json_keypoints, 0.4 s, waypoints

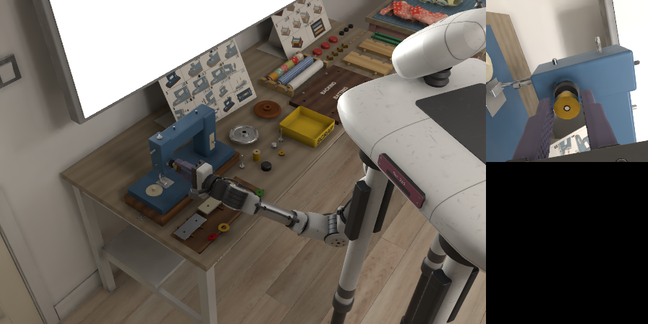R 664 459 174, 87 50 0, 2 -3 100, 29. Base. Camera -520 745 1266, 69 -29 -66, -39 -92 0
{"arm": {"points": [560.4, 398.7, 174.5, 663.8, 459.3, 149.4, 664.8, 458.0, 198.7]}, "base": [0.0, 0.0, 0.000]}

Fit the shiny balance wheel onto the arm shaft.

{"arm": {"points": [557.4, 396.7, 175.2, 660.9, 457.5, 146.0, 661.8, 455.8, 204.9]}}
